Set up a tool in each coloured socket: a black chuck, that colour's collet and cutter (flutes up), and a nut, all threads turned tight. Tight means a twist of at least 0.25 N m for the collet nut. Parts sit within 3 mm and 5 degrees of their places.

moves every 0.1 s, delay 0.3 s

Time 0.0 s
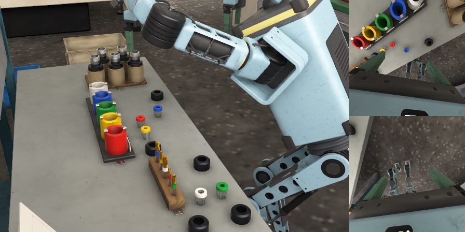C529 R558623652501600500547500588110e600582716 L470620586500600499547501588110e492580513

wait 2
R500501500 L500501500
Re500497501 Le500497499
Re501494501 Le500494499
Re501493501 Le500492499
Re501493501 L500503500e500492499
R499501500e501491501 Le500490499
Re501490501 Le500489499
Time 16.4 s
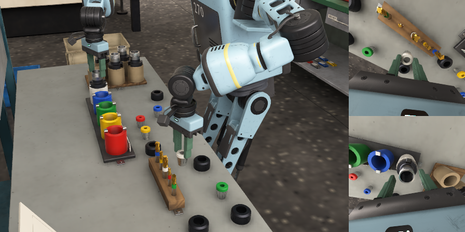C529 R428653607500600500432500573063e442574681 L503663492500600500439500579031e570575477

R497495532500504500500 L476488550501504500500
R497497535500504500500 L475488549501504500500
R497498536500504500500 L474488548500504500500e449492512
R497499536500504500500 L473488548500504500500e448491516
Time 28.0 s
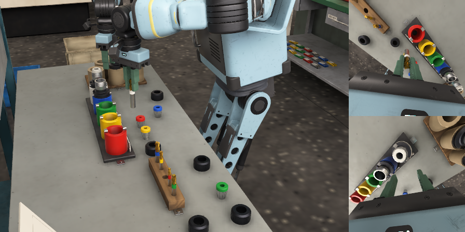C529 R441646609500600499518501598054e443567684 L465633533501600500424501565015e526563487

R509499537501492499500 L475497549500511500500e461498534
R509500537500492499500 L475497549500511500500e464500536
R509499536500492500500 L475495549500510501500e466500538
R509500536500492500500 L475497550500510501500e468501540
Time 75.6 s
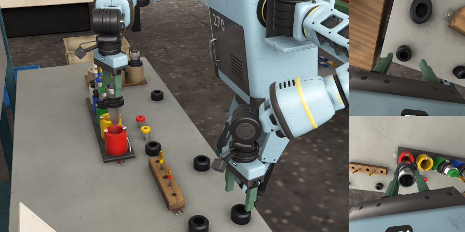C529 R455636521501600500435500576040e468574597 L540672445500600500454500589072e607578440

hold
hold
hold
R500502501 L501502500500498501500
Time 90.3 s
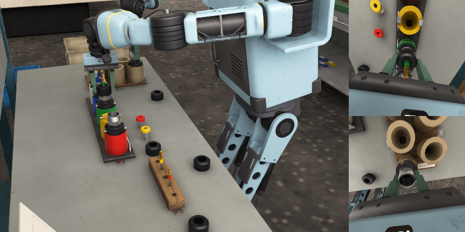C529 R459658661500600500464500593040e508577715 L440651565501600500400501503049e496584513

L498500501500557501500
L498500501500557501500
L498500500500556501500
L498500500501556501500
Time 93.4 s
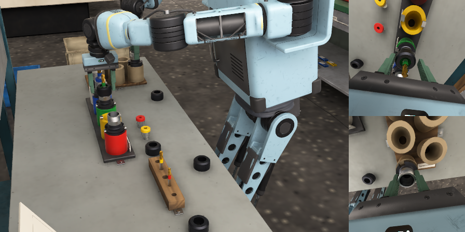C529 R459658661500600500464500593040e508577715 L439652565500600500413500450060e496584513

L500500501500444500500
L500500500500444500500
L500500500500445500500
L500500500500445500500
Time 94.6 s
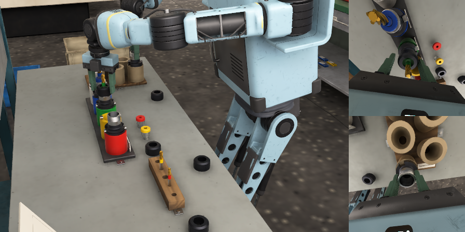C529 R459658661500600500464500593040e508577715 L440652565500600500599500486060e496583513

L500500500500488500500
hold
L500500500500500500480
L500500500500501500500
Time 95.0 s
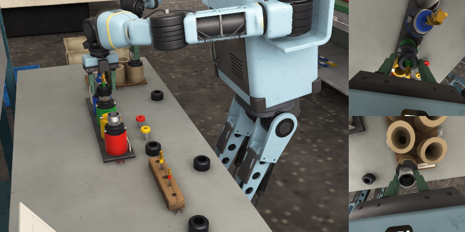C529 R459658661500600500464500593040e508577715 L439652565500600500590500544060e496584513

hold
hold
L498500498500504500500
L498500499500523501500
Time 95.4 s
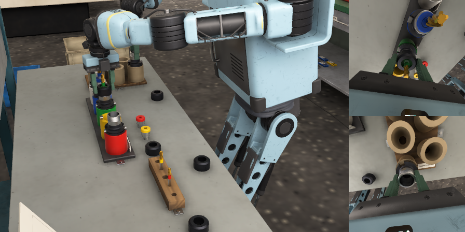C529 R459658661500600500464500593040e507577715 L440652565500600500589500545049e496584513

L498500499500544501500
L498500498500554501500
L498500498500556501500
L497500498500556501500
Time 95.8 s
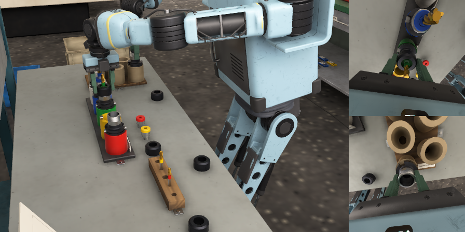C529 R459658661500600500464500593040e507577715 L440652565500600500597500523049e496584513

L497500498500556501500
L497500499500556501500
L497500499500556501500
L497500499500556502500
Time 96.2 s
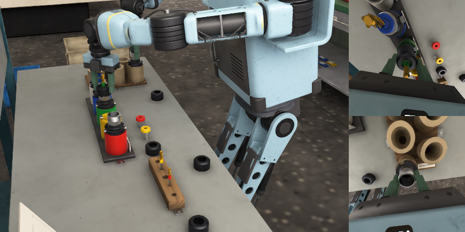C529 R459658661500600500464500593040e507577715 L440652565501600500583499444049e496584513

L497500499500556502500
L496500499500556501500
L496500499501556501500
L497500500501556501500
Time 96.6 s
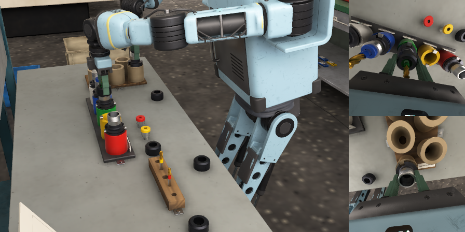C529 R459658661500600500464500593040e508577715 L440652565501600500515500401049e496584513

L497500500500556502500
L497500500500557502500
L497500500501557501500
L497500500500556501500
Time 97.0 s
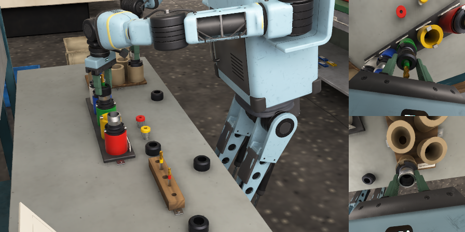C529 R459658661500600500464500593040e508577715 L440652565501600500438501422049e496584513

L497500500500556501500
L497500500500556501500
L498500500501556502500
L498500500501557502500
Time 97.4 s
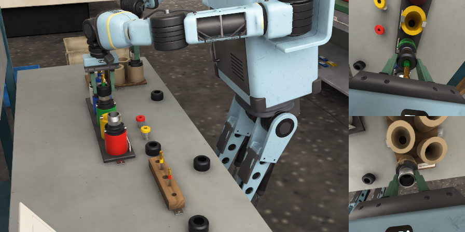C529 R459658661500600500464500593040e508577715 L440652565501600500400501493049e496584514

L498500501500557501500
L498500501500556501500
L498500501500556501500
L498500500500556501500
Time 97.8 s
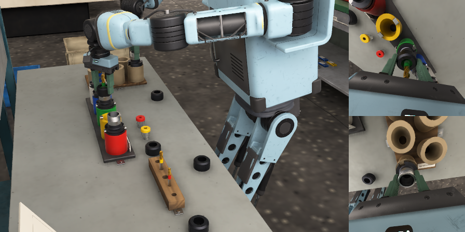C529 R459658661500600500464500593040e508577715 L440652565500600500428500569049e496584513

L498500500500556501500
L498500500500556501500
L498500500501553501511
L498500499501534500500
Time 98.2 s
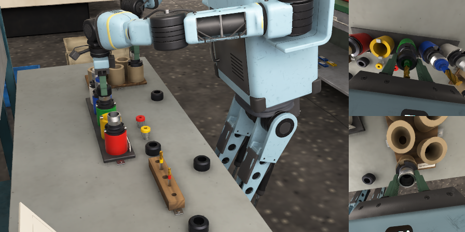C529 R459658661500600500464500593040e507577715 L440652565500600500501500600049e496584513

hold
L500500500500502500500
hold
hold
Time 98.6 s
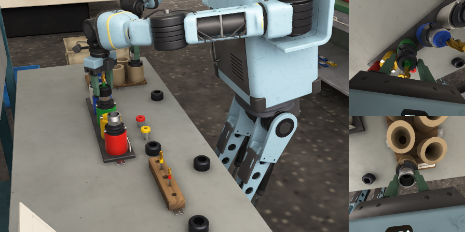C529 R459658661500600500464500593040e508577715 L439652565500600500558500582060e496584513

hold
L500500500500477500500
L500500500500454500500
L500500500500446500500
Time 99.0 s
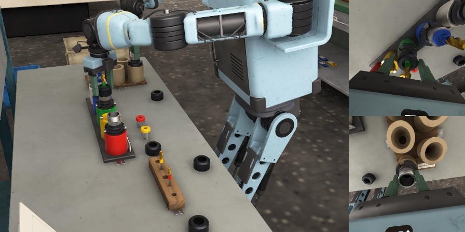C529 R459658661500600500464500593040e507577715 L440652565500600500558500581060e496584513

L500500500500445500500
L500500500500445500500
L500500500500445500500
L500500500500444500500
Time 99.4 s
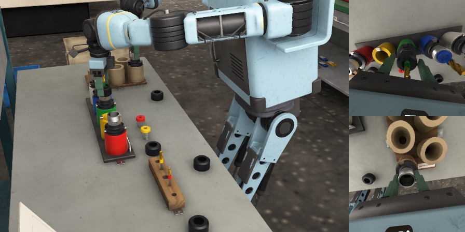C529 R459658661500600500464500593040e507577715 L440652565500600500488500599060e496584513

L500500500500444500500
L500500500500445500500
L500500500500445500500
L500500500500444500500
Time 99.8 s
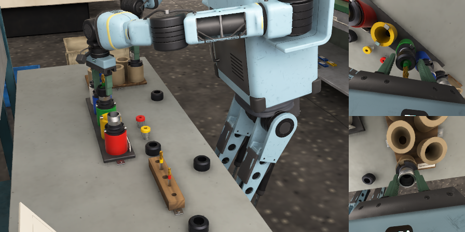C529 R459658661500600500464500593040e507577715 L439652565500600500419500558060e496584513

L500500500500444500500
L500500501500445500500
L500500501500445500500
L501500500501445500500
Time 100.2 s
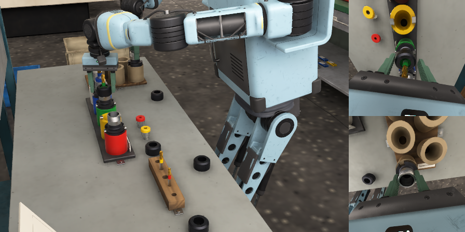C529 R459658661500600500464500593040e507577715 L439652565500600500402500479060e496584513

L501500499501445500500
L500500499500444499500
L500500500500444499500e499496503
L500500501500445500500
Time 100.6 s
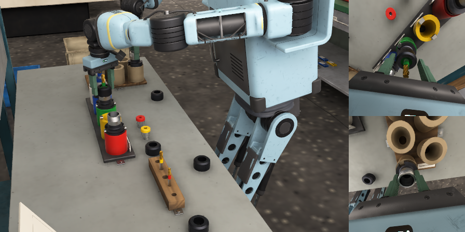C529 R459658661500600500464500593040e507577715 L440652565500600500449500414060e497584513

L500499500500445500500
L500500500500445500500
L500500500500445500500
L500500500500445500500
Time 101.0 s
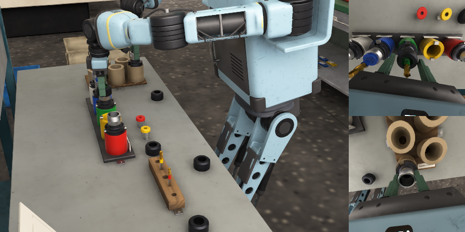C529 R459658661500600500464500593040e507577715 L440652565500600500529500404060e496583513

L500500499500444499500
L500500500500444499500
L500500500500445500500
L500500500500445500500
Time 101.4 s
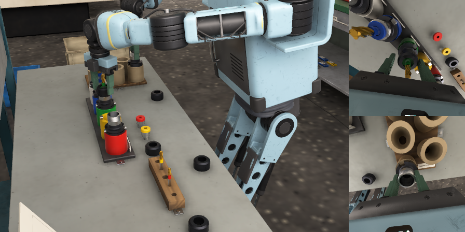C529 R459658661500600500464500593040e507577715 L440652565500600500590500457060e496583513

L500500500500448500500
L500500500500467499500
hold
hold
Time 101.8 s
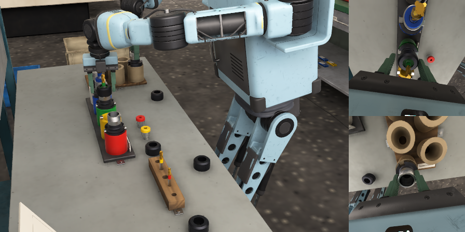C529 R459658661500600500464500593040e507577715 L439652565500600500594500535060e496583513

L501500500500500500480
hold
hold
hold
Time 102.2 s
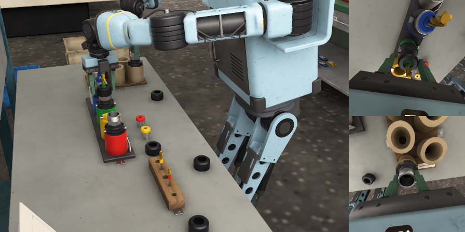C529 R459658661500600500464500593040e507577715 L440652565501600500589499545052e496584513

L498500498500504501500
L498500499500523501500
L498500498500543501500
L497500498500553501500
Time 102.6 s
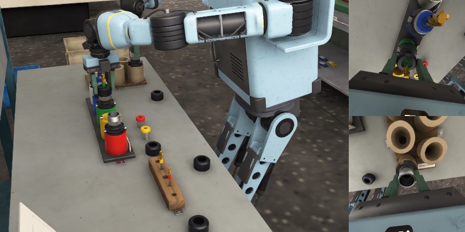C529 R459658661500600500464500593040e507577715 L440652565500600500590500543050e497584513

L497500498500555501500
L497500498500555501500
L497500498500555501500
L497500498500555502500
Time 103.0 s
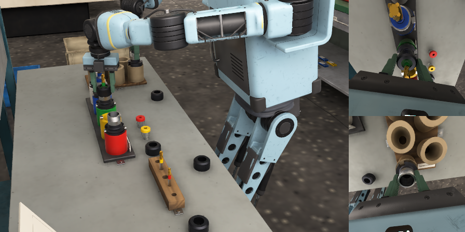C529 R459658661500600500464500593040e507577715 L440652565501600500596499474050e496584513

L497500499500555502500
L496500499500555502500
L496500499501555501500
L496500499501555501500
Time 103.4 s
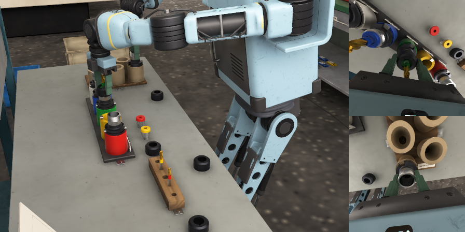C529 R459658661500600500464500593040e507577715 L441652565501600500547499412050e496584514

L497500500501555501500
L497500500501556502500
L497500500501556501500
L497500500501555501500
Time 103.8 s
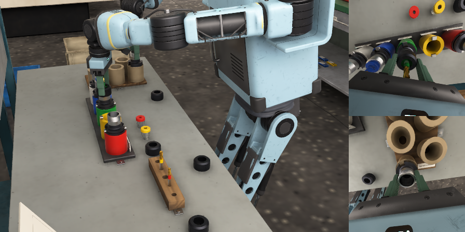C529 R459658661500600500464500593040e507577715 L440652565501600500469500405050e496584514

L497500500500555501500
L497500500500555501500
L498500500500555501500
L498500500501555501500
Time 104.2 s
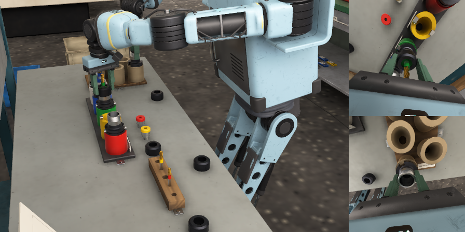C529 R459658661500600500464500593040e507577715 L440652565501600500410501457050e496584513

L498500500501556501500
L498500500500556501500
L498500500500555501500
L498500500500555501500
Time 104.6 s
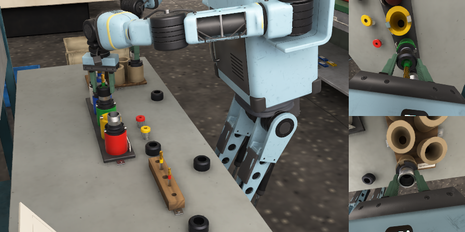C529 R459658661500600500464500593040e507577715 L440652565501600500407501537050e497584513

L498500500500555501500
L498500500500555501500
L498500500500556501500
L498499500500556501500
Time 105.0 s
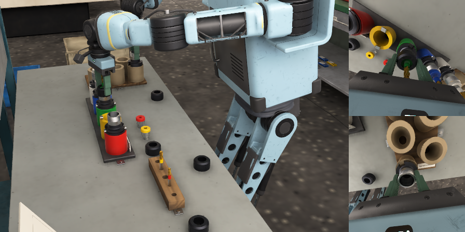C529 R459658661500600500464500593040e507577715 L440652565500600500462500593050e497584513

L498499500500552501500
L499499499500539500500
L500500499500524500500
L500500498500511500500
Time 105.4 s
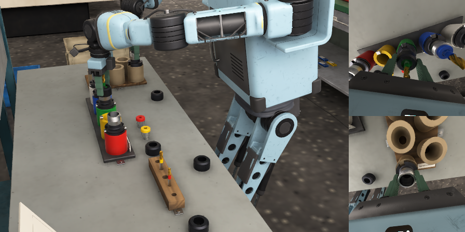C529 R459658661500600500464500593040e507577715 L440652565500600500539500592050e496584514

L499500498500504500500
hold
hold
R500493500 L499500498500501500523
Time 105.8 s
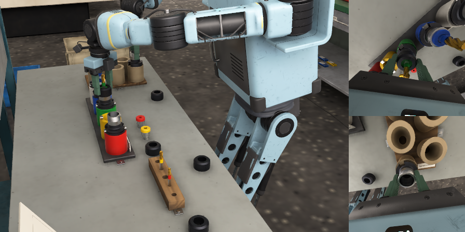C529 R459658661500600500464500593040e507577715 L440652565500600500558500582049e496584514

R500483500
R500468499
R500457498 L501499500
R502454496 L501494500
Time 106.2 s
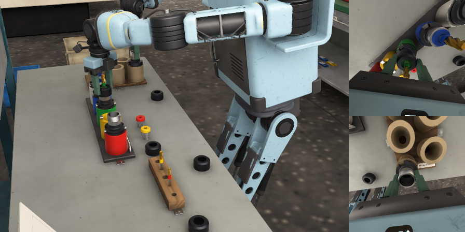C529 R459656661501600500464500593040e508576715 L439652565500600500558500581063e496584514

R503460491500501501500 L501486500
R507473476500502501500 L500474500
R511484461500503500500 L500464499
R515490452500504500500 L502463498500499500500
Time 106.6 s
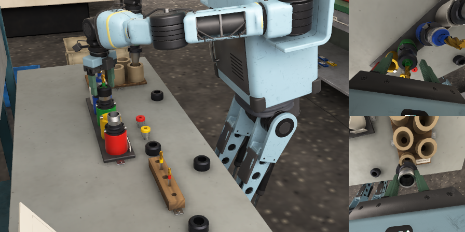C529 R459639659500600500465500594040e511575717 L440649565500600500559500581072e496582513

R516493449500504500500e463493481 L505470494500498500460
R517496448500504500500e458491474 L512483484500497500500
R516496448500505500500e456491468 L519495472500496500500
R514497446499505500500e456493463 L524505463501494500500
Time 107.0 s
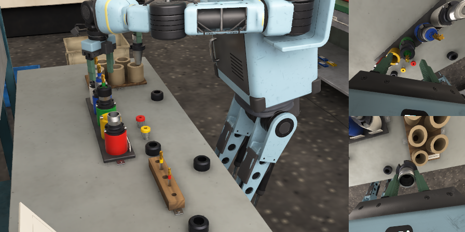C529 R465635640500600500470500595040e498573710 L440635564500600500557500582070e496574510

R511497445499504500500e456493456 L527510460501493500500
R507497446500504500500e457494450 L529513459500493499500
R503497446500504500500e461495446 L529513459500494499500
R499497446500504500500e467496445 L529515460500494500500
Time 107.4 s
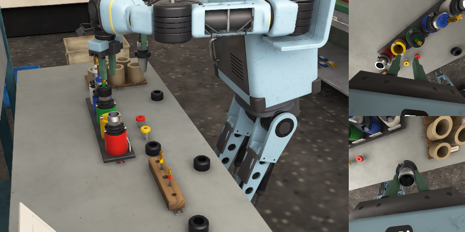C529 R471635617500600500476500597040e479570694 L450636549499600500550500586032e501573490

R495496446499504501500e474496445 L529514460500493500500
R490496446499505501500e479497447 L529515459500493499500
R486497447500505500500e483499448 L528515459500493499500
R481497449500504500500e488499450 L528515460500493500500
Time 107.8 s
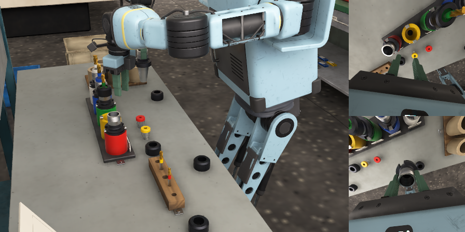C529 R471634594500600500482500598040e464569670 L462642532499600500542500591032e511575471

R478497451499504500500e492499453 L528515460500493500500
R476497452499504500500e495500454 L528515460500493500500e534502471
R475497453500504501500e498502454 L528514460500494499500
R475496454500504501500e501502455 L526512462499494500500
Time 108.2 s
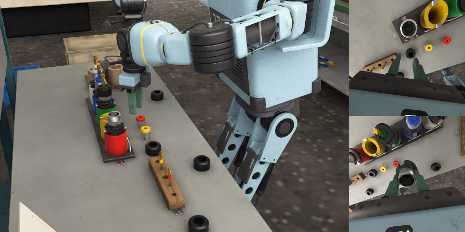C529 R464635571500600500489500599040e458569648 L474648514499600500532500595032e524578456

R476498457500504500500e503502457 L525513466499494500500
R479499465499503500500e504503464 L521511472500495500500
R483499473499502501500e505502472 L516508478500496499500
R489500483e504501481 L510505486
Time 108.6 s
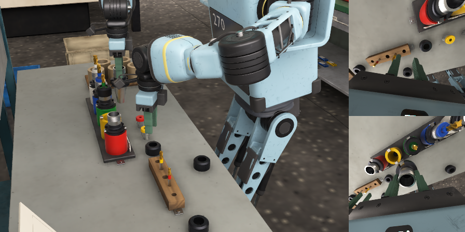C529 R454635551501600501495499600040e458570628 L485654497499600500523500597032e540578445

R493501491500501500500e502502489 L506503491500499500500
Re501501496 L504501496500499500500
R498497500 L501500499
hold
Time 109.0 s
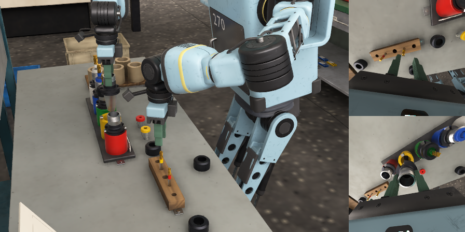C529 R449636542500600500498500600040e460572619 L490657490500600500519500598032e547579442

hold
hold
hold
hold
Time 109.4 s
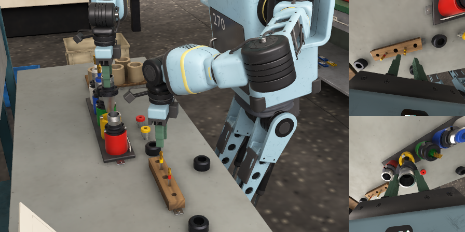C529 R449637542500600500498500600040e460572618 L491657490500600500519500598032e547579442

hold
R499502500 L500502499500498500500
R497508500 L500506498500497500500
R498514500 L500513497500495500500
R499518500 L500518497500493500500
R500525500 L500521498
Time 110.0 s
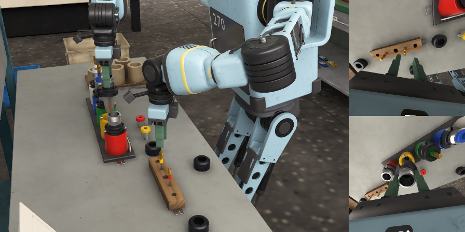C529 R448638542500600500498500600040e460573618 L490658490500600500517500599032e547580442

R500530500 L500521499
R501528500 L500516500
R500522500 L500510500500500501468
R500513500 L501505500
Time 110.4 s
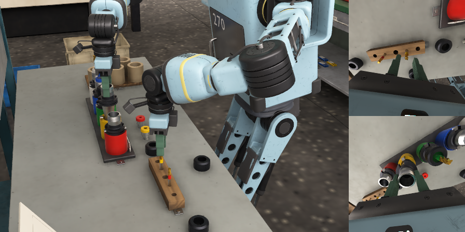C529 R447648542500600500498500600040e460580617 L490666489500600500510500599032e547584442

R500508501
R500504501 L500500500
hold
hold
